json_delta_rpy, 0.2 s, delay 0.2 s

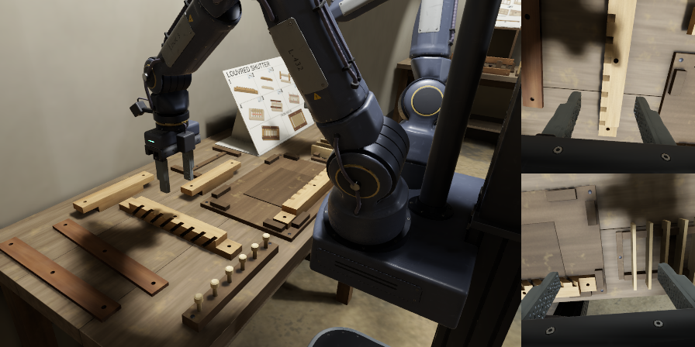R 374 -275 1029, 0 0 -100, 0 -100 0, 110. L 439 260 960, -1 0 -100, 0 -100 0, 60. Base. Camera -97 773 1338, 48 -76 -44, -84 -55 2

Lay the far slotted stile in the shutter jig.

{"right": {"position": {"x": -0.4, "y": -34.4, "z": -21.8}}, "left": {"position": {"x": 5.9, "y": -3.0, "z": -19.5}}}
